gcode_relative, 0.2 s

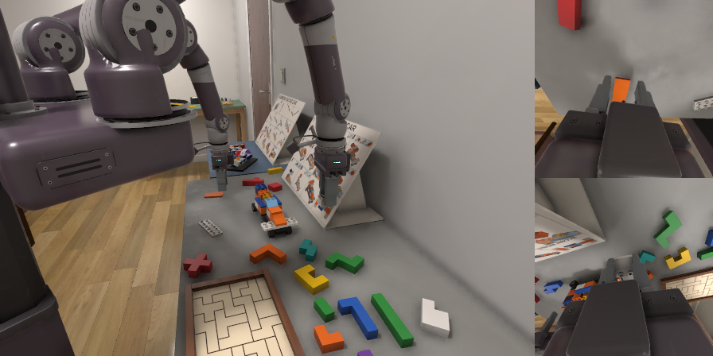R 462 -240 125, -1 0 -100, -64 -77 1, 30. L 477 194 43, 0 0 -100, -70 -71 0, 45. Base. Camera -134 -589 447, 68 63 -37, 67 -74 -3

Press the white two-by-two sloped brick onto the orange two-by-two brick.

T1 G91 G1 X-5.8 Y30.9 Z0.6 A0.1 B-0.1 C14.2 S0.0
T2 G91 G1 X0.1 Y0.4 Z-0.1
